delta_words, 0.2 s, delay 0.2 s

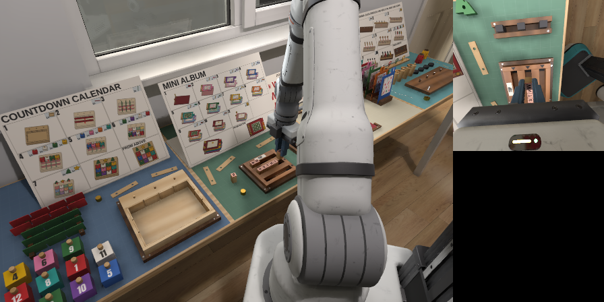R 162 600 696, 0 100 1, 56 0 -83, 15. Base. Camera 1416, -2 65 76, 100 3 0

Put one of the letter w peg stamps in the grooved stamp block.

R left 1 down 21 tipaway 0 close 8
